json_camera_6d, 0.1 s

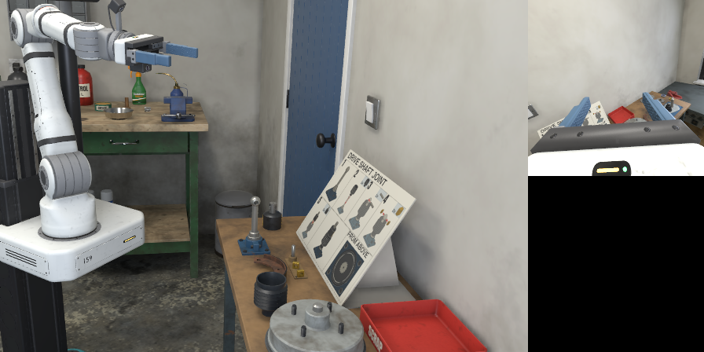R -173 -245 1070, 92 22 -33, -39 35 -85, 95. Camera 648, 4 -95 -30
{"arm": {"position": [-0.173, -0.245, 1.070], "rotation": [0.072, -0.910, -0.409, -0.393, 0.351, -0.850], "gripper": 0.095}}

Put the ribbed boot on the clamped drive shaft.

{"arm": {"position": [-0.158, -0.225, 1.089], "rotation": [0.105, -0.907, -0.409, -0.379, 0.343, -0.859], "gripper": 0.082}}
